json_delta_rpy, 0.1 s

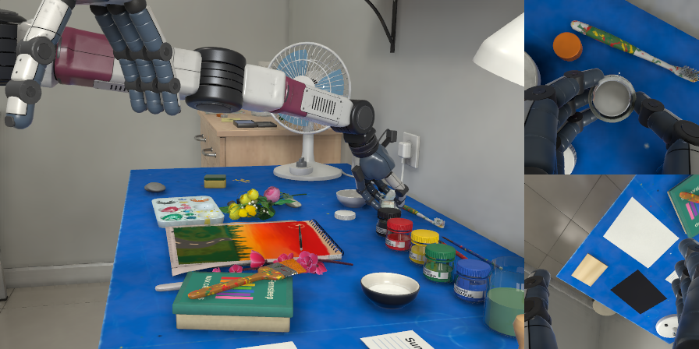R 535 82 311, 0 0 -100, 0 100 0, 126, tips 0 -75 145, 23 74 147, 0 74 147, -23 74 147. L 511 901 45, 19 53 -83, 94 -34 0, 37, tips 0 28 145, 23 -17 146, 0 -27 146, -23 -19 147. Camera 933 -246 351, -54 81 -21, 83 56 1

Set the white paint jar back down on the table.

{"right": {"position": {"x": 0.0, "y": -0.1, "z": 0.0}}, "left": {"position": {"x": 0.3, "y": -0.4, "z": -1.8}, "grip": 0.17}}
